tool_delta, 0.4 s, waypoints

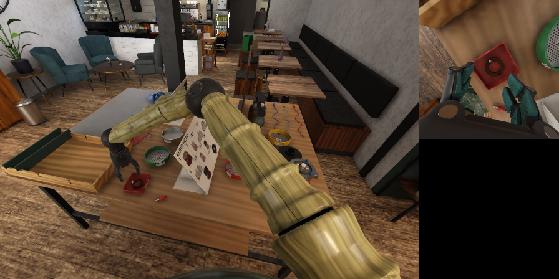R -412 704 572, 0 100 -1, 83 0 55, 70. Base. Head -16 40. Camera 818, 0 64 77, 100 0 0

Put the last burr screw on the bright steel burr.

R503497550500501501501 B500500500 E500500
